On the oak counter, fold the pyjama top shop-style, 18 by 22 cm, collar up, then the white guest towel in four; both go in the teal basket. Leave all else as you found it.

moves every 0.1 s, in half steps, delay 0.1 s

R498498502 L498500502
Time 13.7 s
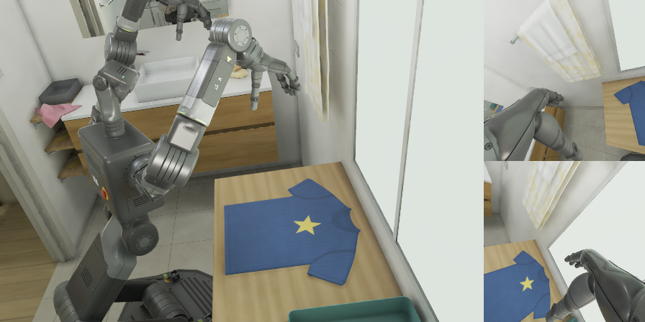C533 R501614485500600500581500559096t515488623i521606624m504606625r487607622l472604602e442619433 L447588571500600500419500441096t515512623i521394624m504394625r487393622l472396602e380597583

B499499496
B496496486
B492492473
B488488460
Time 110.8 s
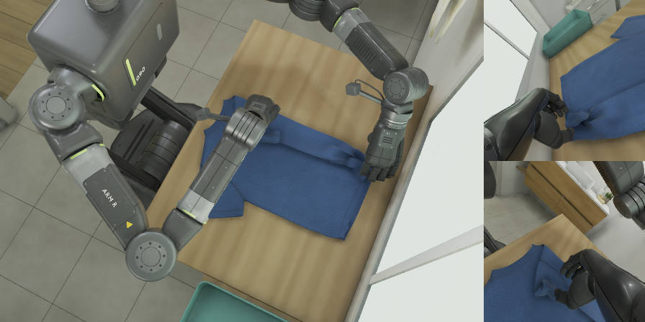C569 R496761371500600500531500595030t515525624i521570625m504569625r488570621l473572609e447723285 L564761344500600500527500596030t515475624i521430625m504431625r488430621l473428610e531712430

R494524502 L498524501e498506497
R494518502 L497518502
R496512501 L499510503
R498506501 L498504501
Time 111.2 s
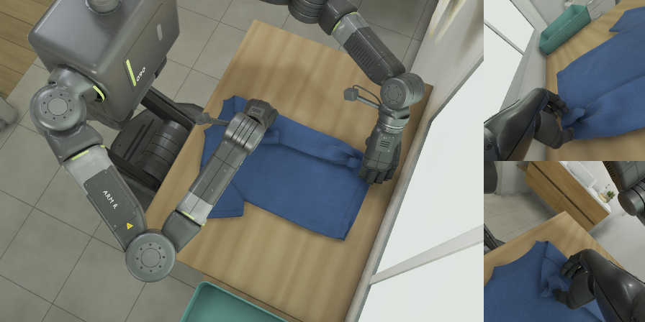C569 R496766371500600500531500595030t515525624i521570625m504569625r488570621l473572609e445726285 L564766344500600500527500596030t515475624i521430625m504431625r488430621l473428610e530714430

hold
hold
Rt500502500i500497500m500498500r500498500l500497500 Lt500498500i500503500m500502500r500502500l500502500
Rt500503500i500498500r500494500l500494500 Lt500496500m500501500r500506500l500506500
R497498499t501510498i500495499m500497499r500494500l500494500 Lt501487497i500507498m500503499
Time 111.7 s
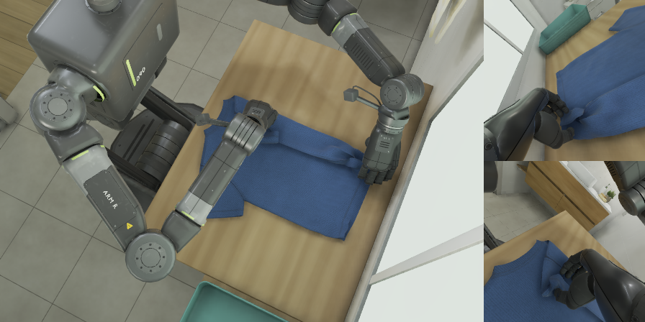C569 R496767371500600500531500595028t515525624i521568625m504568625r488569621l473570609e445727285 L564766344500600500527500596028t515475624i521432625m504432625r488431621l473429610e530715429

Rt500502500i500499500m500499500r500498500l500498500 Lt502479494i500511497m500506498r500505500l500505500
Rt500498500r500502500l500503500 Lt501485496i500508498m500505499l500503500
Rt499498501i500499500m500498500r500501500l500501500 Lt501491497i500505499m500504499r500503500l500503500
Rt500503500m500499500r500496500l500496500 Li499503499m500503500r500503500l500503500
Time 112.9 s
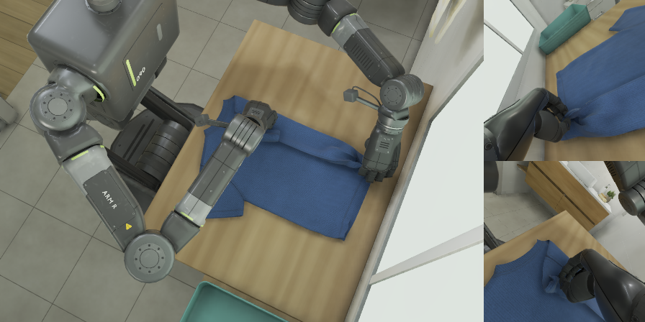C569 R495767370500600500531500595000t516548619i520558624m504557623r488559621l472561609e444727285 L564766344500600500527500596000t516457621i521443624m504442624r488443621l472442610e530715429

R497498499t502513494i500488496m500495499r500497500l500496500 L496496498t502481491i499513495
R498498497t503514493i499488495r500497500 Lt503480490i499514495m501505498r500501500
Rm501496499r500497500l500497500 L496496498t503480490i499515495m501505499r500501500
R497496499t503513494i498486495m501495499 Lm501506498r500501500l500501500
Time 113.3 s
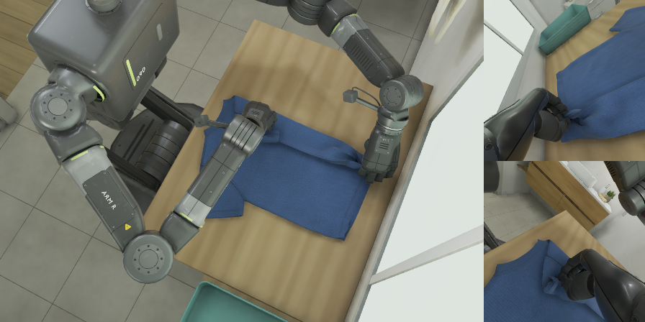C569 R495766369500600500531500595000t515552618i522556624m504554623r488555622l472557609e444727285 L564766343500600500527500596000t516456621i520442624m504444623r488445621l472443610e530715429

R497496499r500498500 L496498498t503478489i500516494r500502500l500502500
Rt503514493i499485494m500495498l500499500 Li500517494m500506498r500502500
Rt504515492i499484493m500494497r500498500l500498500
Lt503477489i499517493m500507498r500502500l500501500
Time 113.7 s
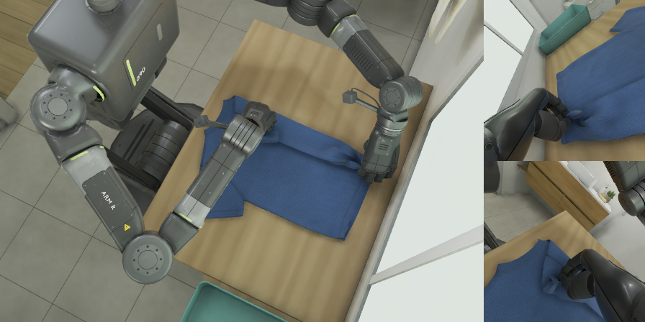C569 R495766369500600500531500595000t515552618i522556625m504553624r488553622l472555609e444726284 L564766342500600500527500596000t516456621i521443625m504445624r488447621l472445610e530715428

Li499517492l500502500
Lt503476488i499518492m500507497
R498496501 L499494503r500501500
R498488501 L502488506
R499480503 L503482508
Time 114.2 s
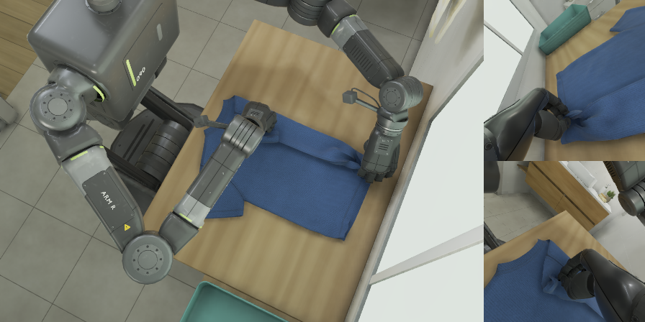C569 R495766369500600500531500595000t515552618i522556625m504553624r488551622l472553609e444726284 L564766342500600500527500596000t516456622i521443625m504446624r488449622l472447610e530715429

R499476506 L502480511500502500500
R500476507 L503480512
R501474509 L505478516499504498500
R501472509501500502500t500488506i499500501m500501502r500498500l501497500 L508478516
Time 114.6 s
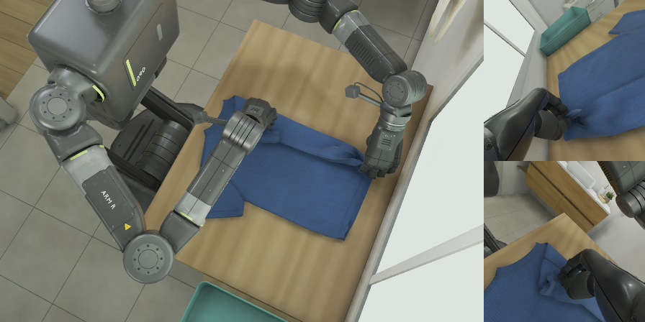C569 R495762370500600500531500595000t515552618i522556625m504553624r488551622l472553609e445725284 L565763344500600500528500596000t516456622i521443625m503446624r488449622l472447610e531713430

R500480507t500490506i499497501m500498502r500496500l501495500 L505486511500502500500
Rt500492505i499495500m500497501r500499500l501500500 L501494504
Rt501498501i500495498m500498499r500501500l500502500
Rt502511496i500491497m501496498
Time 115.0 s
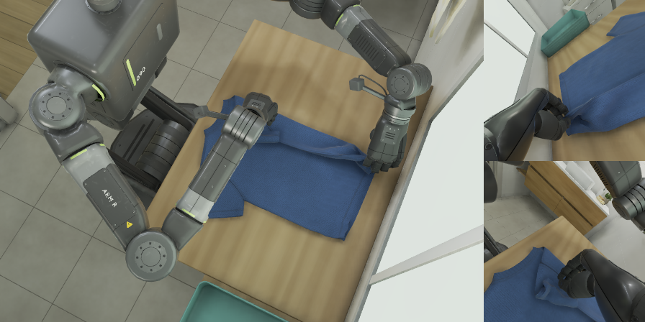C569 R496758371499600500531500595000t515544624i521555626m504552626r488549622l473550609e447723285 L566760346500600500530500596000t516456622i521443625m503446624r488449622l472447610e531712431

Rt501505498i500495498m500498499
Rt501502500i499497499m500499500r500502500l500501500 L502494506
R498500501t500499500i499498499m500501500l500502500 L504488514500502500500
R498502501t500492501i500503500m500506500r500507500l500505500 L508482519500504500500
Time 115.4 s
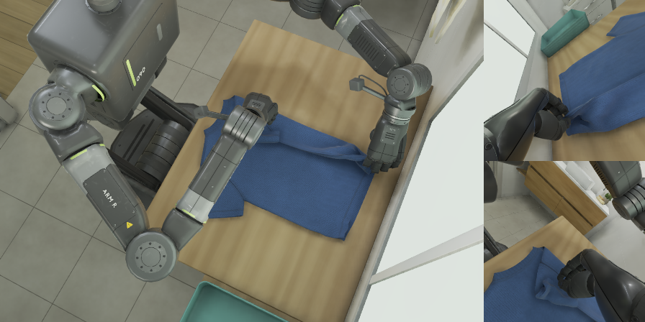C569 R496758371499600500531500595000t515544624i521554626m504551625r488551622l472553609e447723285 L566760347500600500530500596000t516456622i521443625m503446624r488449622l472447610e531712431

R498504501t500496501i500501500m500502500r500502500l500502500 L509482521500504500500
R498504501t500493500i500504500m500506500r500506500l500506500 L510482522500504500500
R500504500t500499500i500500499m500501500r500501500l500502500 L512484526500504500500
R500504500497498499500t500495500i500504500m500504500r500504500l500505500 L512486526500504500500
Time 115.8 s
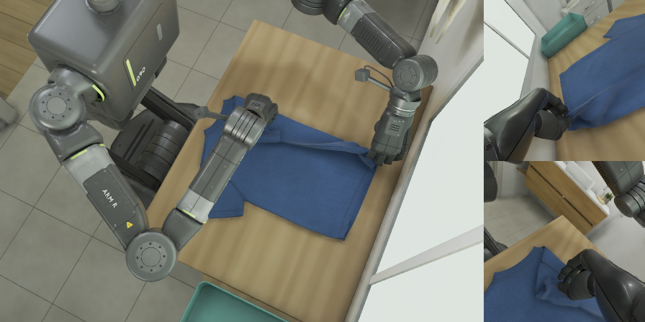C569 R496759371499600500531500595002t515539625i521556626m504555625r487556622l472557609e447724285 L568757351500600500532500595000t516456622i521443625m503446624r488449622l472447610e532711433

R498504501t500499500i500501500m500501500r500501500l500501500 L512490526501504502500
R498504501t500496500i500504500m500503500r500503500l500503500 L512494526501506502500
R498506501t501499500i500501500m500501500r500501500l500501500 L513498527500506500500
R498506501t501497500i500503500m500503500r500503500l500503500 L513502527500506500500
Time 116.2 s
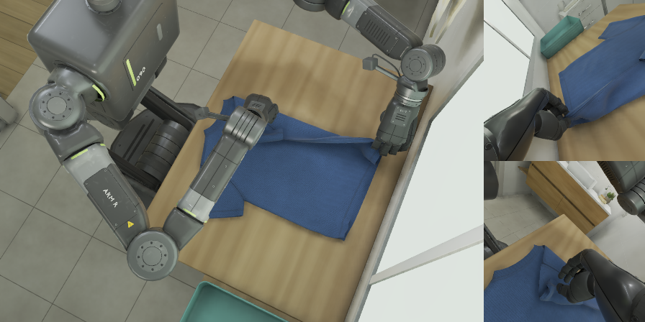C569 R496761371500600499530501595008t514535624i521558625m504558625r487559622l472561609e447724286 L571755356500600500535500594000t516456622i521443625m503446624r488449622l472447610e532710434

R498504501500498500500t500499500i500501500m500501500r500501500l500501500 L514504529500504500500
R500504500t500498500i500502500m500502500r500502500l500502500 L510504520
R500506500 L503504508500502500500
R498506501498500501500 L493504490
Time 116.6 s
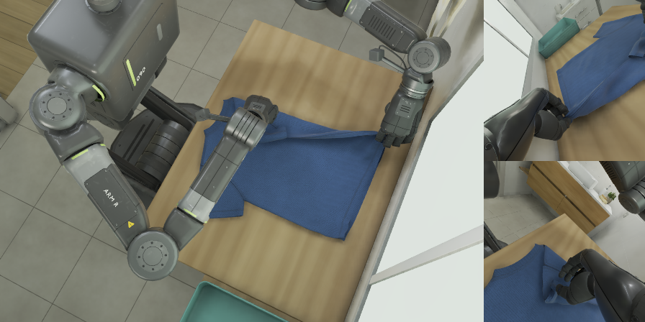C569 R496762371499600499529501596012t515533624i521561625m504560625r487561622l472563609e447725286 L575756361500600500538500593000t516456622i521443625m503446624r488449622l472447610e532710436

R497506499 L485504474
R499506498497498499500 L480504463
R500506500 L479504461
R498504501 L482504464
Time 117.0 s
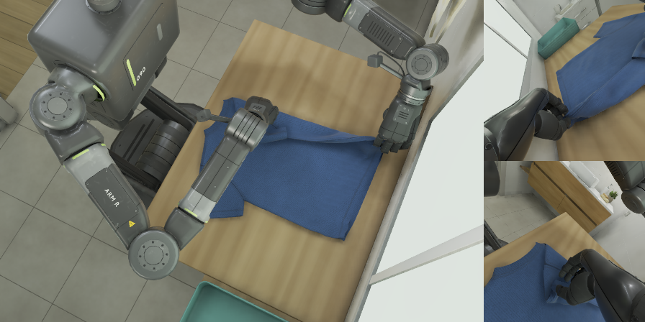C569 R496764371499600498528502596014t515532624i521562625m504561625r487562622l472564609e447725286 L573758357499600500539500592000t516456622i521443625m503446624r488449622l472447610e531711432

R498504501 L482506469
R498504501 L485508474
R498506501 L488512477
R498506501 L489514479
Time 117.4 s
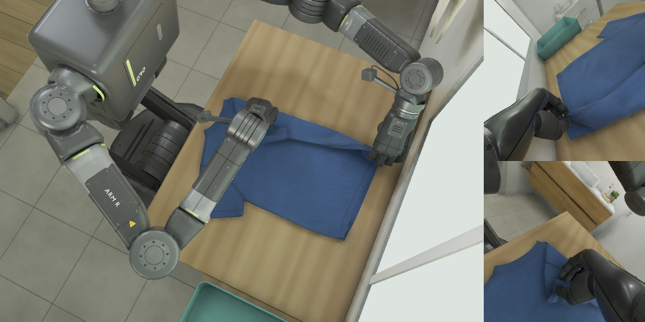C569 R496765371499600498528503596014t515532624i521562625m504561625r487562622l472564609e447726286 L569759350499600500539500592000t516456622i521443625m503446624r488449622l472447610e530712427

R500504500498498501500 L487514480e494500483
R500502500 L488514482
R499502503 L490514485
R498504501499500498500 L491516487
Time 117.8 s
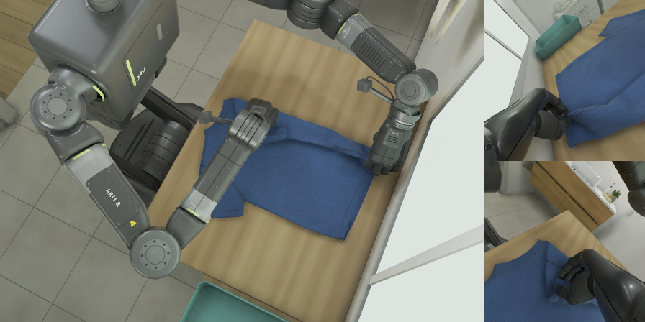C569 R496766371499600497527503596014t515532624i521562625m504561625r487562622l472564609e447726287 L567763345499600500539500592000t516456622i521443625m503446624r488449622l472447610e529712423

R498502501 L492512488
R498500501 L493508490
R498500501 L496502498
hold
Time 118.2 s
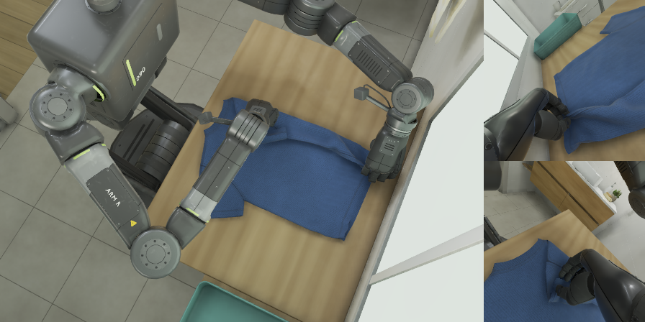C569 R496767371499600496527504596014t515532624i521562625m504561625r487562622l472564609e447726287 L566766342499600500539500592000t516456622i521443625m503446624r488449622l472447610e528713420

hold
Rt500499500
hold
R498500501
R498502501
R498502501
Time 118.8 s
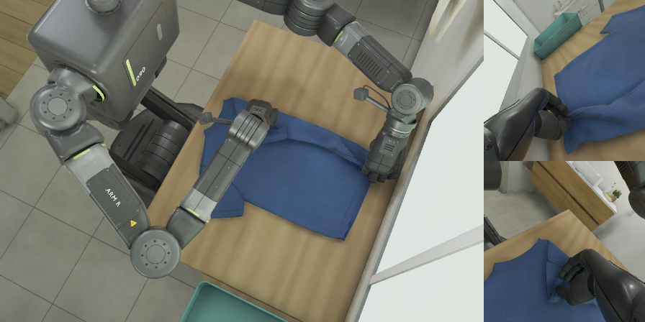C569 R496767371499600496527504596015t515531624i521562625m504561625r487562622l472564609e447727287 L566766342500600500539500592000t516456622i521443625m503446624r488449622l472447610e528713420

R498502501
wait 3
R497502499t500497500i500503500m500504500r500503500l500503500
R498502497
R497500495t500495500i500504500m500504500r500504500l500504500
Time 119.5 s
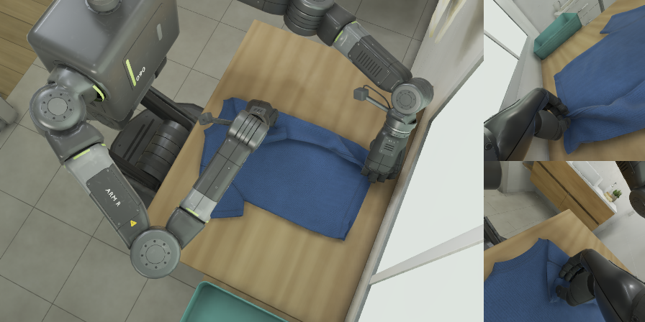C569 R496768371499600496527504596017t515531624i521563625m504563625r487563622l472566609e447727287 L566766342500600500539500592000t516456622i521443625m503446624r488449622l472447610e528713420

R496500493502500499500t500492500i500506500m500505500r500504500l500504500
R496500493t501491500i500506500r500504500
R497502492t501489500i500508500m500505500r500505500l500505500
R497500492t501490501i500507501m500504501r500504500
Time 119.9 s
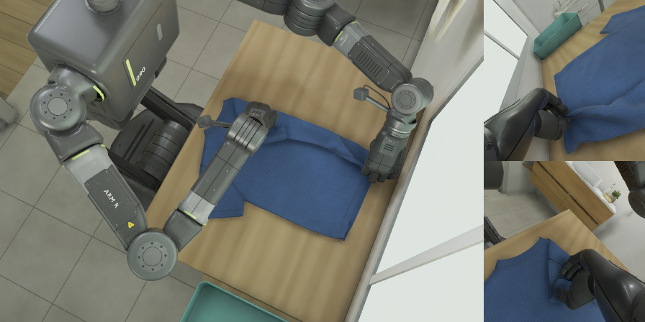C569 R496768369500600497527503596028t515526623i521569625m504568625r487568622l472570609e446727286 L566766342500600500539500592000t516456622i521443625m503446624r488449622l472447610e528713420

R496500493503500501500t500489501i500509501m500506501r500505500l500506500
R496500493t500490500i500509500m500507500r500505500l501505500
R496500493t500491500i500509500m500508500r500505500l501505500
R496500493i500507500m500507500r500504500l500504500
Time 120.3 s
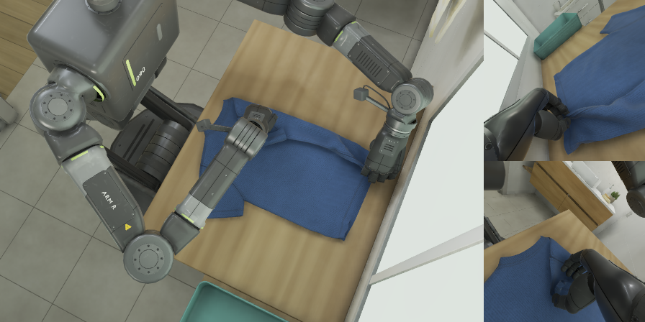C569 R495768368500600499527501596048t515513624i521578625m504575625r487575622l472577610e444727285 L566766342500600500539500592000t516456622i521443625m503446624r488449622l472447610e528713420

R496500493t499500500i500507500m501508500r500505500l500505500
R497502495502500499500t499500500i500509499m501509500r500507500l500506500
R497502495t500501500m501508500
R497500495t500497500i499507499m500508499r500506500l500505500
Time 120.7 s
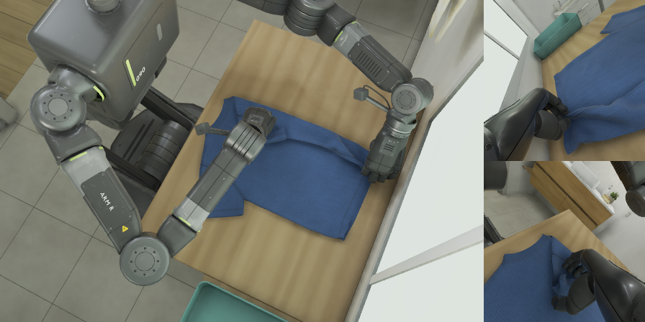C569 R495768366500600500527500596060t515511624i521587625m505584625r487582622l472584610e442727284 L566766342500600500539500592000t516456622i521443625m503446624r488449622l472447610e528713420

R497500495m500507500l500504500
R497500495500500500500t500496500i500504500m500507500r500504500l500504499
R498500494t500496500i500503500m500506500r500504500l500503499
R498502494t500496500i500503500m500505500r500504500l500503499
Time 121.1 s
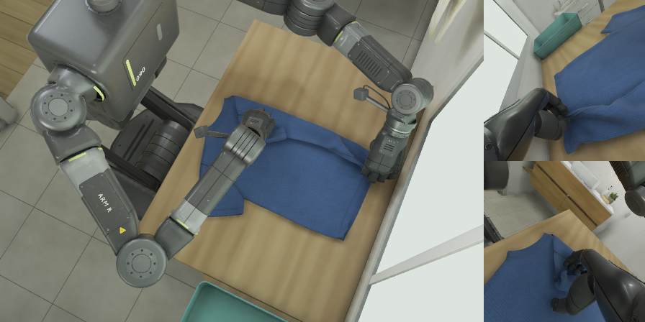C569 R495768365500600500527500596070t515507624i521593624m504592624r487587622l473588609e441727283 L566766342500600500539500592000t516456622i521443625m503446624r488449622l472447610e528713420

R498500494t500495500i500503500m499506500r500504500l500506498
R497500495t500496500i500503501m499505501r500504500
R498500501t500495500i500503501m499505501r500504500l500504498
R501502504t500496500r500504500l500503499
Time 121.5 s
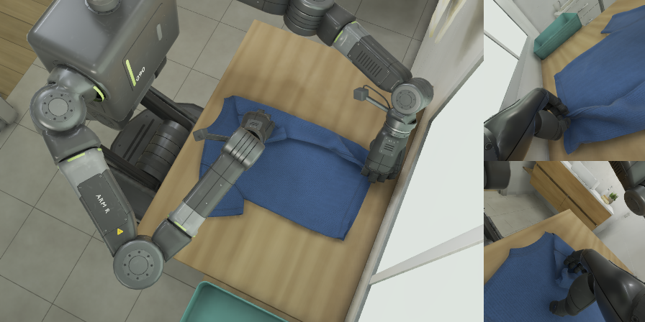C569 R494769364500600500527500596080t515502624i521597625m504597625r487592622l473593608e439727282 L566766342500600500539500592000t516456622i521443625m503446624r488449622l472447610e528713420

R500502507t500495500i501503500m500505501r500504500l499504498
R500502507t500495500i501503500m500506500r500504500l499506498
R501500509t500496500i501504500m500507500r500504500l499505498
R501502509t500496500i500503500m500506500r500504500l500505498
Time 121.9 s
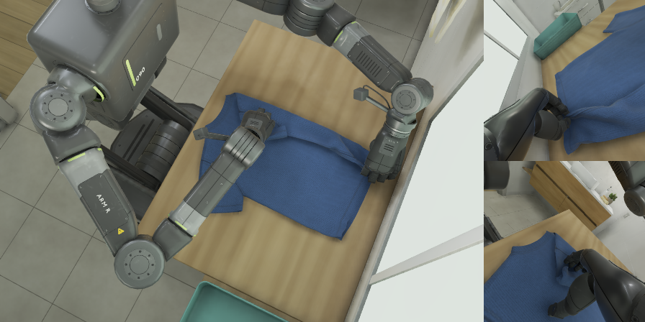C569 R495769365501600501527499596090t515496624i521601625m504601625r487598622l472597606e440728283 L566766342500600500539500592000t516456622i521443625m503446624r488449622l472447610e528713420

R501502509t500497500i500503499m500506500r500504500l500503498
R500500507
Ri500501500m500503500
Rm500501500
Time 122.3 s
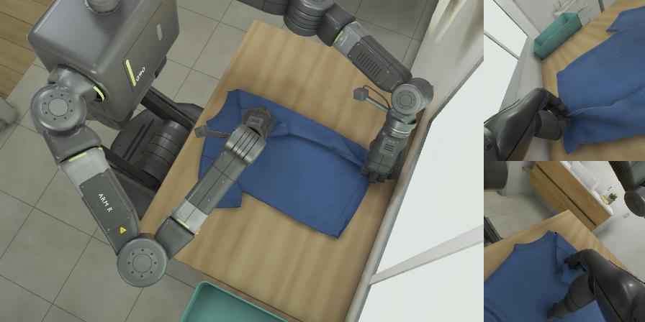C569 R495769366500600501527499596096t515492624i521602625m504606625r487602622l473598606e441728283 L566766342500600500539500592000t516456622i521443625m503446624r488449622l472447610e528713420

Ri500502499
Ri500499500m500499500
hold
Rt500499500i500500501r500501500l499504498
R498498501t500498500i500501500m501500501r500502500l499505497 L497498499t502480491i499516494m501505498r500499500l500499500
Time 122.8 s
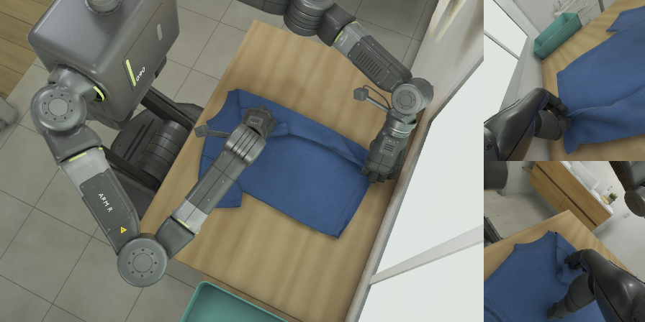C569 R495769366500600500527499596096t515492624i521604625m504605625r487602622l473598606e441728283 L566766342500600500539500592000t516456622i521443625m503446624r488449622l472447610e528713420

R498496501 L496498498t500493497i499509497m501501499r500496500l500496500
R499494498 L495498496t499508502i499500500m500495501r500492500l500491500
R498494497 L495498496499500498500i499501500m500497501r500495500l500495500
R496494493i500499500m500499500 L495498496t499514503i500495500m500492501r500492500l500494500
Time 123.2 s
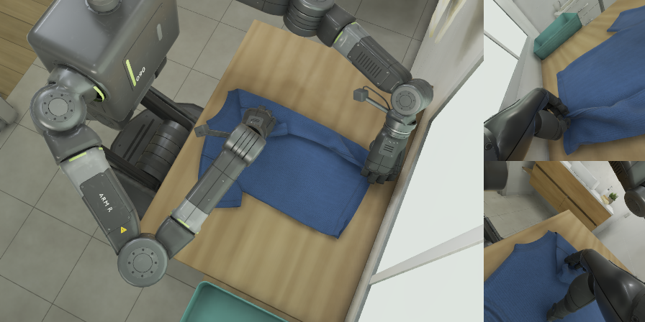C569 R495768366500600500527500596096t515490624i521604625m504605626r487604622l472600605e441728283 L566766342500600500539500592000t516457622i521443626m504445625r488445621l472443610e527713420

R493496490 L496498498t499506502i500498500m500498500r500498500l500499500
R495496484 L496498498t500507501i500494500m500494500r500494500l500494500
R494496483 L495496496t500499500i500499500m500501500r500499500l501499500
R494496480 L495496496t500504499i500495500m500495500r500494500l501494500
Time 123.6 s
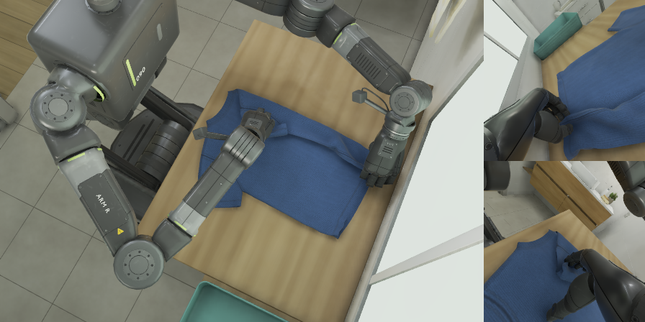C569 R494768363500600500527500596096t515490624i521603625m504605626r487604622l472600605e439727282 L565766341500600500539500592014t515468625i521439626m504439625r487439621l472438610e527714420

R492498477 L496498498t500499500i500501500m500501500r500500501l500500499
R491498475 L496498498t500505500i500495500m500495500r500495500l500494500
R491498475 L496498498t500501500i500499500m500499500r500500499l500499500
R492496477 L496496498t500506500i500494500m500494500r500495500l500494500
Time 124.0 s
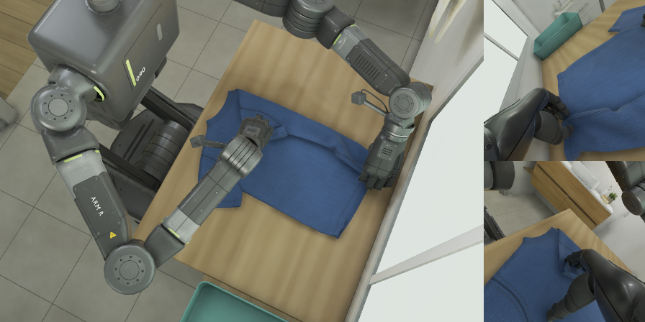C569 R493767358500600500527500596096t515490624i521603625m504604626r487604622l472600605e435726280 L565766340500600500539500592018t515470625i521437626m504437625r487435622l472434609e527714419

R492496477 L496494498r500496500
R492496477 L496492498
R492496477 L494488499
R492494477 L494482499
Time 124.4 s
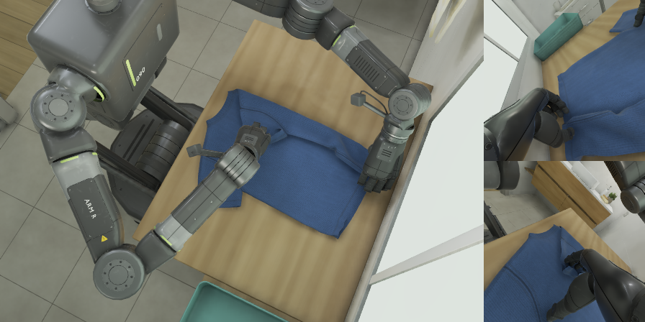C569 R491767353500600500527500596096t515490624i521603625m504604626r487604622l472600605e431725277 L564766339500600500539500592029t515475625i521431626m504431625r487431621l472428609e527713418

R492494477498502501500 L496480501
R492492477 L497478499
R492490477500504500500 L497480502
R492488477500504500500 L497478502
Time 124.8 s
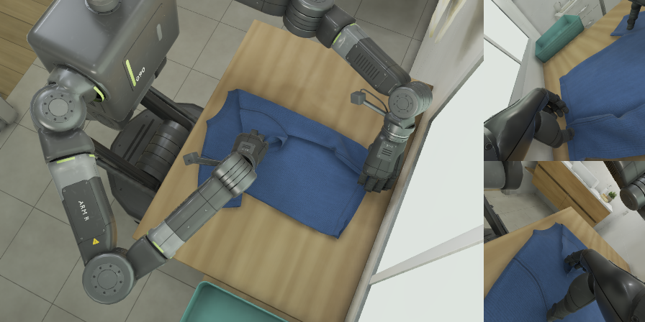C569 R490766348500600499528501596096t515490624i521603625m504604626r487604622l472600605e427724275 L564762338500600500539500592030t515476625i521431626m504431625r487430621l472428609e527712418

R492490477500504500500 L495480503500498500500
R493486478500504500500 L495478503
R494480480500506500500 L494476506500498500500
R495472482500508500500 L493474507500498500500
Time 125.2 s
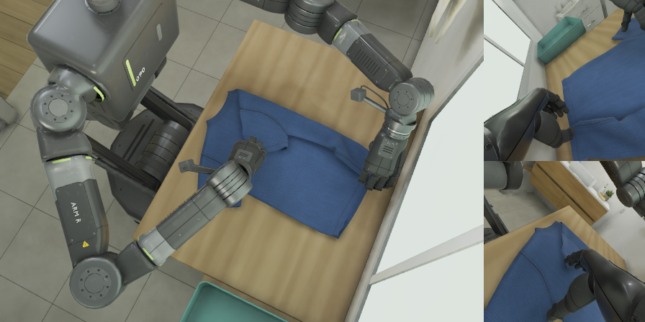C569 R488764343500600500531500595096t515490624i521603625m504604626r487604622l472600605e422722273 L563758338500600500538500593030t515476625i521431626m504431625r487430621l472428609e528710420

R495466482498508501500 L493474507500496500500
R496460483498510501500 L493472507
R497456485500512500500 L493472507500498500500
R498468489 L493480507500498500500
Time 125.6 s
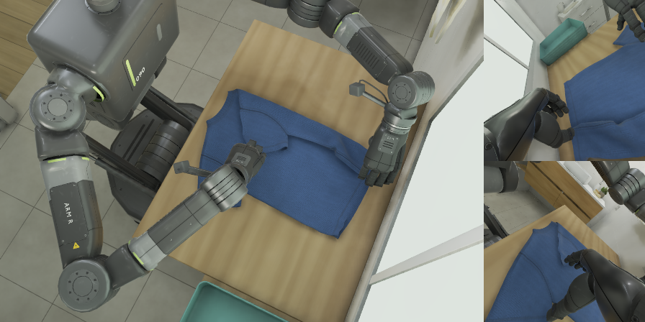C569 R487757338500600500537501593096t515490624i521603625m504604626r487604622l472600605e419719272 L562753339500600500536500593030t515476625i521431626m504431625r487430621l472428609e529709423

R498484497500504500500
Re501492497
Le502492499
L499496503
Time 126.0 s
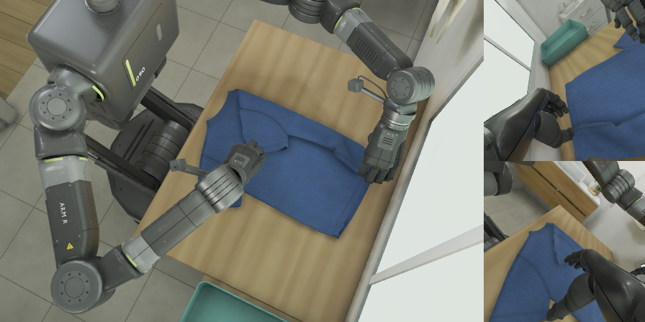C569 R487753337500600500540500591096t515490624i521603625m504604626r487604622l472600605e417717271 L561751340501600500535500594030t515476625i521431626m504431625r487430621l472428609e530708425

hold
hold
R494492483500502500500t500504501i500496501m500497500r500497500l499500500 L495494522500496500500
R488484463500504500500t500507501i500493501m500496500r500496500l500498501 L490490543500490500500
